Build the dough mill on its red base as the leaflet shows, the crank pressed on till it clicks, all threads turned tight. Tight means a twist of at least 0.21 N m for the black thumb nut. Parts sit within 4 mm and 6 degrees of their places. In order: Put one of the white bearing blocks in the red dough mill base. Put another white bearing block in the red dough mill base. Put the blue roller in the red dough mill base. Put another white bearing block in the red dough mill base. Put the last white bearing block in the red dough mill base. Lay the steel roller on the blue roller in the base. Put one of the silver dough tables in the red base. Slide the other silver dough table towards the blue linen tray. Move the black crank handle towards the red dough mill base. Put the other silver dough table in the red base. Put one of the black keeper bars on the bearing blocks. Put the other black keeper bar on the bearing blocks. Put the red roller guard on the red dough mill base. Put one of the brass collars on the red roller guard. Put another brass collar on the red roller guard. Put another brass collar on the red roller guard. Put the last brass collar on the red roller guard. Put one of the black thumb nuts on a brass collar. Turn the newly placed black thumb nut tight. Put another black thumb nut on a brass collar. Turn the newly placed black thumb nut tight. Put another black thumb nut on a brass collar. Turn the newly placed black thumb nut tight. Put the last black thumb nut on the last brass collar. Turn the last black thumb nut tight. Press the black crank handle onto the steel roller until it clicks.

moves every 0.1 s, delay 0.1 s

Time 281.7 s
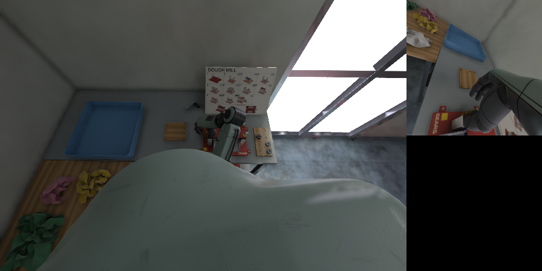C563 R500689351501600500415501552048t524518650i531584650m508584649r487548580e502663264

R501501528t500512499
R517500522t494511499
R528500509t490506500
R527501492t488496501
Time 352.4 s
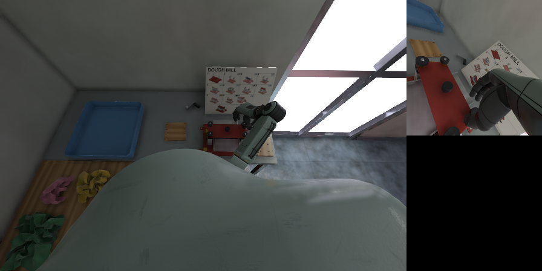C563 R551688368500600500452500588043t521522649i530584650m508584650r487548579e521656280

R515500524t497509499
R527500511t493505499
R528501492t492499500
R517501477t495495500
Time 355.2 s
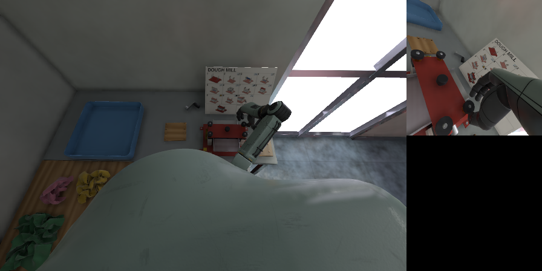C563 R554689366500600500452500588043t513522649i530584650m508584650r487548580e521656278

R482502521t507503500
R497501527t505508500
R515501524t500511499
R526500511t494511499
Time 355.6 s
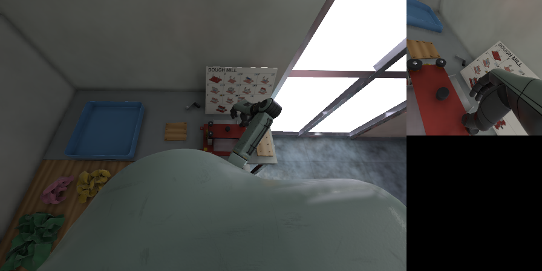C563 R551689373500600499452501588042t529523649i530584650m508584650r487548580e523654283

R529500492
R519501478t490496501
R502502471t494490502
R486502476t498488502
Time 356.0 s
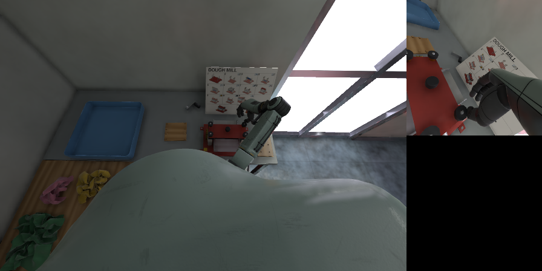C563 R559689370500600500452500588028t515537647i530584650m508584650r487548580e524654280

R476501487t504491501
R475501502t507497501
R480501515t508502500
R490501522t506506500
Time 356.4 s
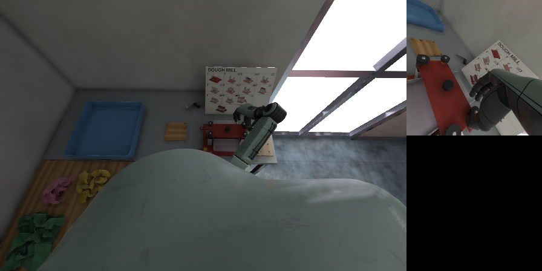C563 R552689367500600500452500588046t517519650i530584650m508584650r487548580e521656278

R502500526t502509499
R515500521t498510499
R526500511t493511498
R528501496t492503499
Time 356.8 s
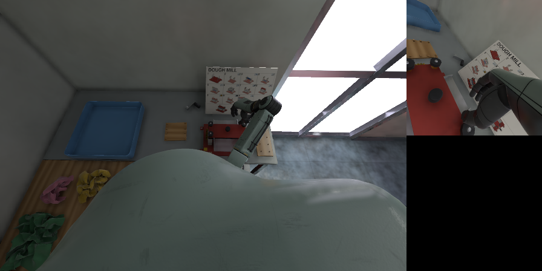C563 R554689376500600499452500588033t525532648i530584650m508584650r487548580e526652285

R521500482t494498500
R508500475t496497501
R493500476t499496501
R483500484t501496501
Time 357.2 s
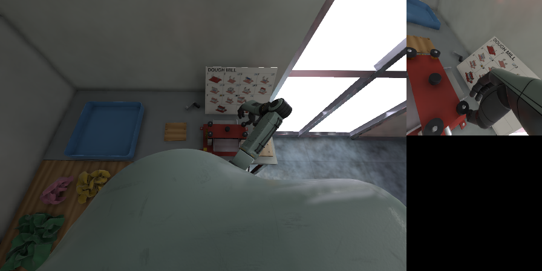C563 R560689368500600500452500588034t515531648i530584650m508584650r487548580e524654280

R477501493t504498500
R477501504t506501500
R481500515t505504500
R490499523t503507499
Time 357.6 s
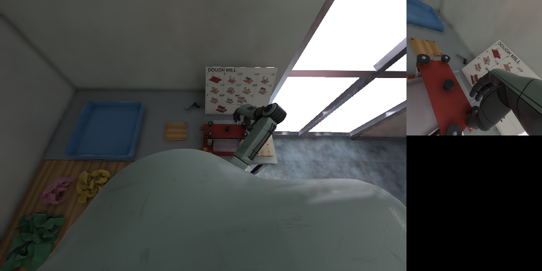C563 R551690367500600500452500588042t519523649i530584650m508584650r487548580e520656278

R502500526t500508499
R515500521t498505499
R525500510t496502500
R527500496t495499500
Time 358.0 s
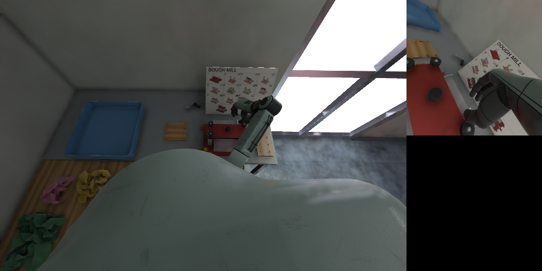C563 R555690375500600499452500588031t522534648i530584650m508584650r487548580e525652284

R520500482t497496501
R507499476t499496501
R493499477t500495501
R489500482
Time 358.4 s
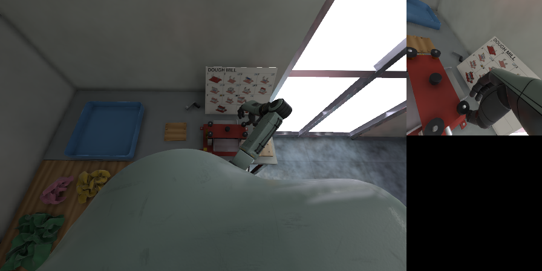C563 R560689368500600500452500588035t516530648i530584650m508584650r487548580e524654280

R495501488t504498500
R501500494t504500500
Rt501501500
hold
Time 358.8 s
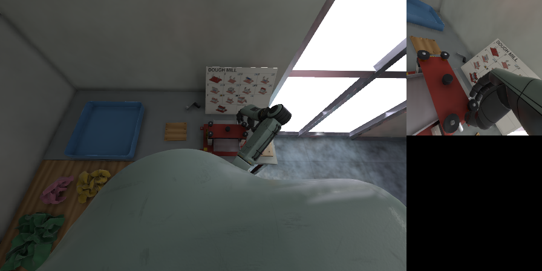C563 R558690364500600500452500588038t520527649i530584650m508584650r487548580e524656277

hold
hold
hold
Rt500502500i500498500m500498500
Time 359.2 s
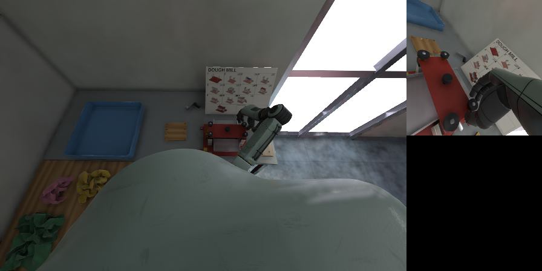C563 R558690364500600500452500588037t519528649i530584650m508584650r487548580e524656277

Rt500506500i500495500m500494500
Rt500509500i500492500m500491500
Rt500511500i500490500m500489500
Rt500500499i500495500m500494500
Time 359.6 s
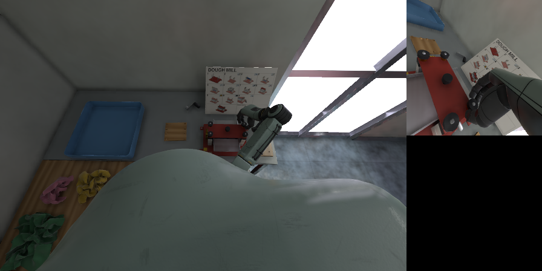C563 R558690364500600500452500588025t520533649i530577650m508577650r487548580e523656277

Rt500499499i500495500m500499499
Rt501518495i499493498m499491496r500500499
Rt503534489i498487495m499485493r500500496
R500500499500503500500t504540485i498485494m499482492
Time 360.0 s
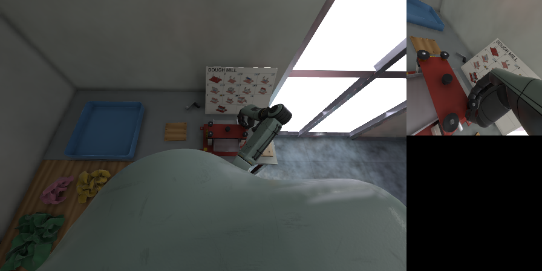C563 R558690364500600500452500588020t520535649i531573650m508574650r487549578e523656277

R500500500500517500500t503532489i498487495m499485493r500500496
R499500500500532500500r500500497
R499499500500538499500t504533488i497486495m500484493r500500497
R500499501500537499500t508534486i497486494m500483492r500501497
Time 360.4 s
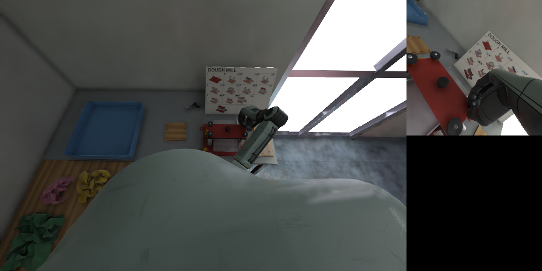C563 R558690363499600499483500599018t516537648i531572650m507575650r487549574e516660271

R501500501500536500500t510537485i497484494m500480491r500501497
R501499500500531500500t512538484m499479490r500501497
R501499500501517499500r500501497
Rt514536485i496486494m498480490
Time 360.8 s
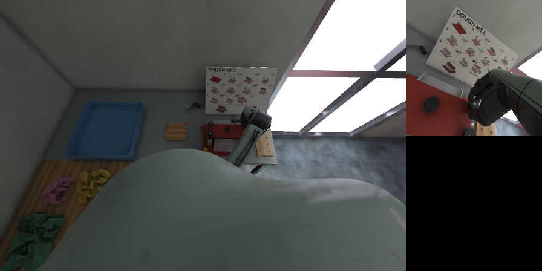C563 R558690364499600500530500595016t512537648i532570649m509575650r487550570e509662266

Rt515534487i496488495m498480491r500501498
Rt516532488m498481491r500501499
R501499500499505500500t516530489i496489496m498482492
R501499500499518500500t516530489
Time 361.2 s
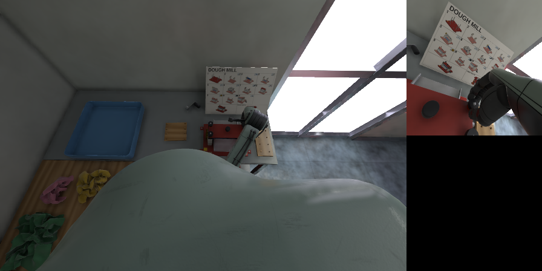C563 R558690364500600500532500595017t514537648i532571649m509576650r487551568e509662266

R501499500500529500500
R501499500500534500500t516530489
R501500500499535500500t517529489
R502500499499535500500
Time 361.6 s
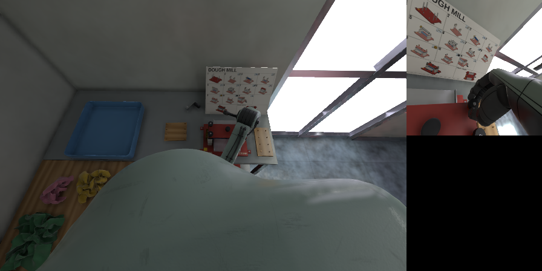C563 R558690364499600500568500573017t514537648i532571649m509576650r487551568e506662266

R502499499500534499500t518530488
R502499498500523499500t519532488i496488495m498480491
R502499498499510500500
Rt521533487
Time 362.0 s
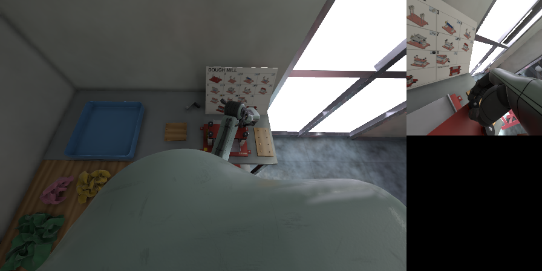C563 R558690364500600501590499543018t513537648i531570649m509577651r487551568e505661270

hold
R502499497500504500500t523534486i497488495m498479490
R502499497500517500500
R502499497499533501500
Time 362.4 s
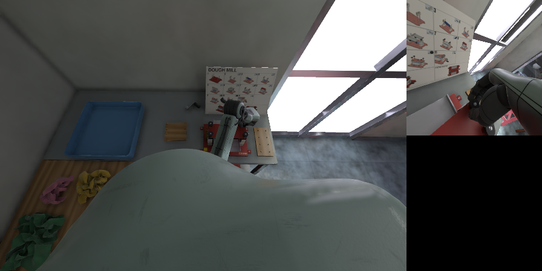C563 R558690364500600501594499534011t529543647i531568648m508577651r487551568e505661272

R502499495498530501500t495530488i497488495m499478491
R499499493499514501500i498487495m499480491
R496500493499504500500t489512495
R493501494t489509496m500485493
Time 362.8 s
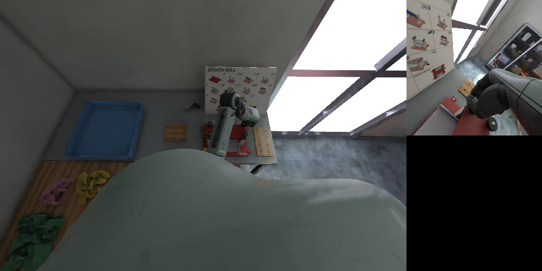C563 R559689364500600501600500508000t535562640i530568648m507570649r487551568e505659278

Rt492503500i498489497m500487495
R494494496t488497502i499495498m500493497r500500501
R493484496t488472509i501516503m501515502r500498505
R487472501499498501500t486450510i501536502m501536501r500497508
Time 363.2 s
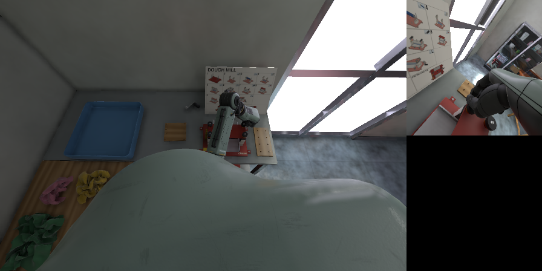C563 R559687364501600500600499507000t535560641i530571650m507572650r487551568e505658279

R479464511500496501500t489445506i501541501m501541501r500499507
R471462522501493501500t495461500i499529498m500528499r500500507
R461464530501490501500t497480498m500512498r500500505
R453467534502489501500
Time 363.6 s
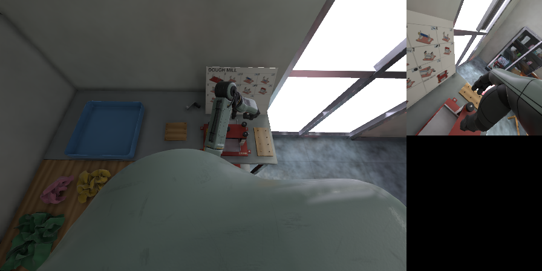C563 R546670373500600502599499516095t520500650i531614650m508614650r487549579e503655288

R449469535502489502500
R449470535502489502500
R450471536502488502500
R450473537502488502500
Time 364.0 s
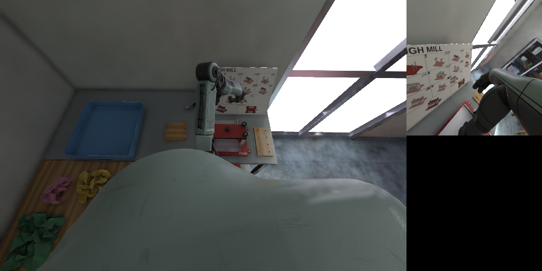C563 R524656389498600505594500533099t519497649i530615650m508615650r487549580e497648301

R450473537503488502500
R450475536503488502500
R451480535503489502500
R454494533503490502500
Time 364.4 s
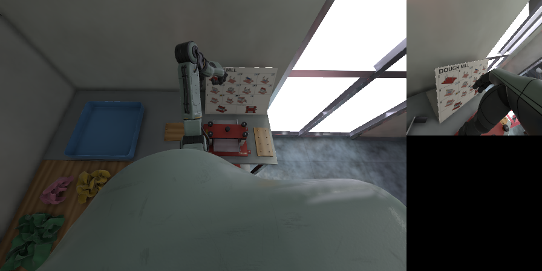C563 R505647403496600508588500547099t519497649i530615650m508615650r487549580e488639313

R459511530503491502500
R466530525502492501500
R472547520502493501500
R480561514502495502500
